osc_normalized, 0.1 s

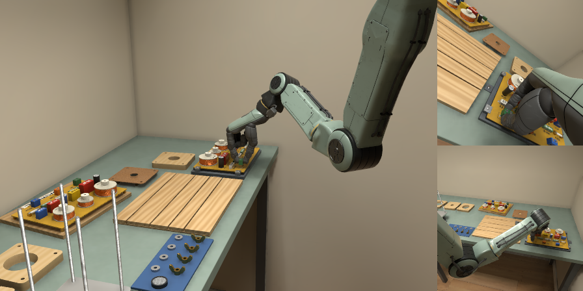R 519 -285 55, 1 1 -100, 100 4 1, 1, tips 19 42 149, 22 69 151, 8 54 76, -14 51 67. Camera 57 906 503, 39 -87 -30, -91 -41 -1

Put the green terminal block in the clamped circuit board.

[0.002, -0.001, -0.002, 0.000, 0.000, 0.000, 0.99, 0.000, 0.000, 0.000, 0.000, 0.000, 0.000, 0.000, 0.000, 0.000, 0.000, 0.000, 0.000]
